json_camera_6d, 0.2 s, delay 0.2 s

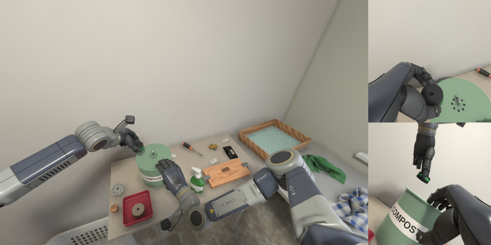R -96 221 627, -47 10 88, -34 -94 -8, 62, tips 15 8 125, 21 86 126, 4 86 125, -12 86 122, -27 88 109. L -206 99 636, 41 62 67, 40 54 -75, 42, tips 15 -17 124, 24 -73 125, 6 -75 125, -10 -42 56, -22 -42 51. Base. Camera 659, 0 -82 -58
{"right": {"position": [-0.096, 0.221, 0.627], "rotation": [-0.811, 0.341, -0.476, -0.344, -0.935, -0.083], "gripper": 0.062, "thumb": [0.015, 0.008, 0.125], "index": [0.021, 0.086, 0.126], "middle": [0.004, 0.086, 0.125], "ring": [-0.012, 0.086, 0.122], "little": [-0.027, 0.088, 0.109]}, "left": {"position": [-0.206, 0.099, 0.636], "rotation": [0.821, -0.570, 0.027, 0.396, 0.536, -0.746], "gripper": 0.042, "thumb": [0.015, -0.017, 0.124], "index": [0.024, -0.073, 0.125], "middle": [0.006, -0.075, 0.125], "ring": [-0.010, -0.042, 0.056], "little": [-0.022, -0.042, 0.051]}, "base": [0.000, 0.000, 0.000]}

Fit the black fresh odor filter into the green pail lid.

{"right": {"position": [-0.096, 0.229, 0.633], "rotation": [-0.811, 0.338, -0.478, -0.358, -0.932, -0.053], "gripper": 0.047, "thumb": [0.015, 0.008, 0.125], "index": [0.021, 0.077, 0.125], "middle": [0.004, 0.070, 0.123], "ring": [-0.012, 0.086, 0.122], "little": [-0.027, 0.087, 0.109]}, "left": {"position": [-0.145, 0.104, 0.646], "rotation": [0.853, -0.520, -0.038, 0.304, 0.555, -0.774], "gripper": 0.028, "thumb": [0.017, -0.035, 0.121], "index": [0.023, -0.064, 0.124], "middle": [0.006, -0.066, 0.123], "ring": [-0.011, -0.042, 0.056], "little": [-0.022, -0.042, 0.051]}, "base": [0.000, 0.000, 0.000]}
